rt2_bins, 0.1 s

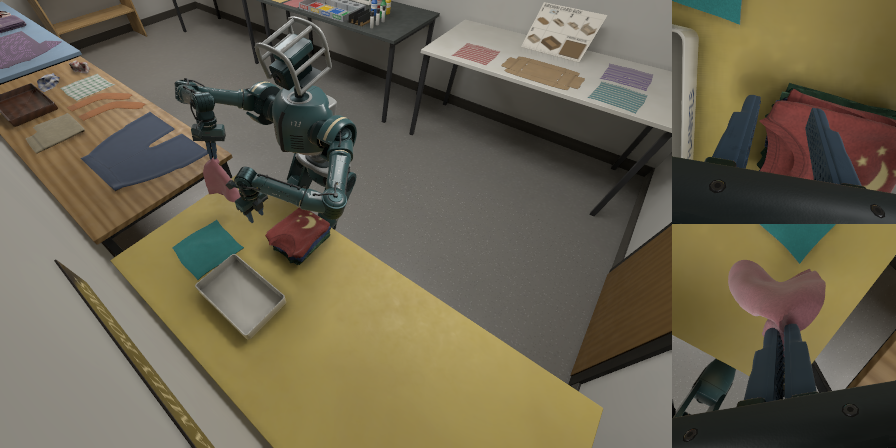R 409 -118 322, 20 3 -98, 73 -67 13, 3. L 448 133 184, 0 -8 -100, -100 0 0, 39. Base. Camera 841 890 1125, -47 -41 -78, -64 76 -2

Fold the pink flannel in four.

0 128 127 129 128 128 139 255 127 125 130 123 129 128 166 128 128 128
